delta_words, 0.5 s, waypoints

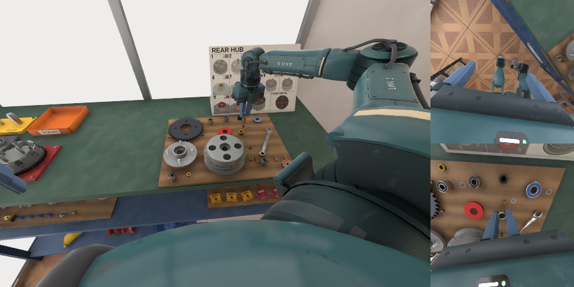R 122 396 543, 0 100 0, 93 0 37, 17. L -353 223 86, 0 100 0, 79 0 62, 110. Base. Head -38 47. Camera 484, 0 73 69, 100 0 0

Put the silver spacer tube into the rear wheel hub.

R left 58 up 63 near 116 tipaway 0 close 16 L right 0 B500500500 E501500
